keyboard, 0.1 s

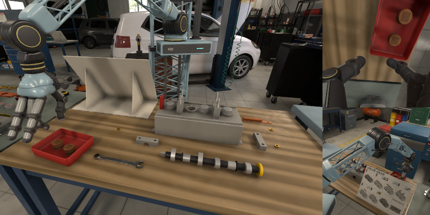R -398 305 486, -2 100 -1, -17 -1 -99, 47, tips 0 -37 175, 30 125 157, 0 34 178, -30 120 161. Base. Camera 394, 0 47 88, 100 0 0

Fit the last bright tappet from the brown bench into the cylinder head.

> a13 f1 w22 q4
